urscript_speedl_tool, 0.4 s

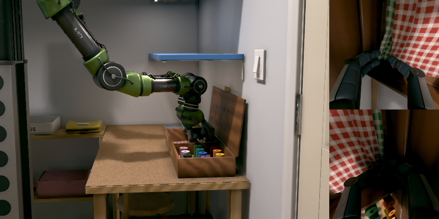R 162 359 1598, 48 88 3, 87 -48 7, 16, tips 0 -17 145, 12 16 147, -12 16 147. L 147 357 1780, 48 88 4, -87 48 -7, 17, tips 0 18 145, 12 -16 147, -12 -16 147. Base. Camera 410, 0 14 99, 100 1 0

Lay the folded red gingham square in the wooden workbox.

speedl(in_tool([0.002, -0.001, -0.071, -0.44, -0.01, -0.01]), a=5) # right
rq_move(222) # right
set_thumb([0.000, 0.000, 0.000]) # right
set_index([0.000, 0.000, 0.000]) # right
set_middle([0.000, 0.000, 0.000]) # right
speedl(in_tool([0.002, 0.003, -0.070, 0.43, -0.01, 0.01]), a=5) # left
rq_move(222) # left
set_thumb([0.000, 0.000, 0.000]) # left
set_index([0.000, 0.000, 0.000]) # left
set_middle([0.000, 0.000, 0.000]) # left
set_base([0.000, 0.000, 0.000])
